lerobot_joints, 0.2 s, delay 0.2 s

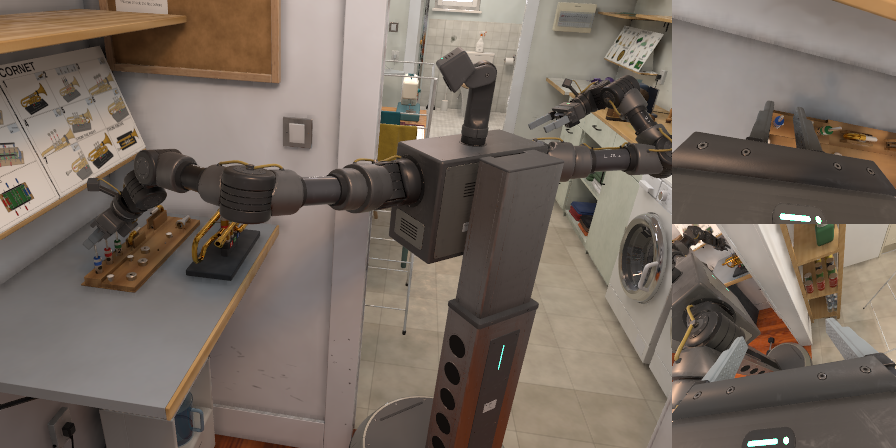R joints 88 124 -42 125 -61 77 -92, 196 -429 301, 32 81 -49, 87 -46 -18, 110. L joints 58 110 -61 84 -50 -12 -62, 329 886 114, 44 55 -71, 78 -63 0, 29. Torso joints 714. Base. Camera -888 944 699, 78 -46 -43, -49 -87 5
{"right_j1.pos": 87.6, "right_j2.pos": 123.8, "right_j3.pos": -41.8, "right_j4.pos": 124.7, "right_j5.pos": -60.7, "right_j6.pos": 77.1, "right_j7.pos": -92.2, "right_grip.pos": 100, "left_j1.pos": 58.0, "left_j2.pos": 109.5, "left_j3.pos": -60.9, "left_j4.pos": 84.2, "left_j5.pos": -50.3, "left_j6.pos": -11.8, "left_j7.pos": -62.0, "left_grip.pos": 26, "t1.pos": 714.4, "forward.pos": 0.0, "left.pos": 0.0, "turn_left.pos": 0.0}

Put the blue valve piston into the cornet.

{"right_j1.pos": 87.5, "right_j2.pos": 123.8, "right_j3.pos": -41.8, "right_j4.pos": 124.7, "right_j5.pos": -60.7, "right_j6.pos": 77.1, "right_j7.pos": -92.1, "right_grip.pos": 100, "left_j1.pos": 60.1, "left_j2.pos": 109.1, "left_j3.pos": -66.8, "left_j4.pos": 84.9, "left_j5.pos": -46.3, "left_j6.pos": -12.6, "left_j7.pos": -61.7, "left_grip.pos": 26, "t1.pos": 714.0, "forward.pos": 0.1, "left.pos": 0.0, "turn_left.pos": 0.0}
